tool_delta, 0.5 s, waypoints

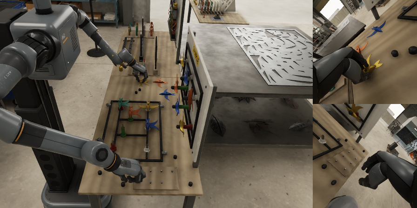R -68 781 524, 2 100 0, 98 -2 18, 26, tips 16 25 124, 25 68 125, 6 68 124, -13 40 66. L -76 893 1419, 3 100 1, -100 3 1, 15, tips 17 -30 123, 25 -62 125, 6 -62 125, -13 -41 62. Base. Camera 913, 2 62 79, 100 -4 0

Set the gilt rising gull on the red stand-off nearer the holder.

R500500500500500500501t500500500i500500500m500500500r500500500 L523503478501499500485t501489497i500506499m500506498r500499496 B500500500
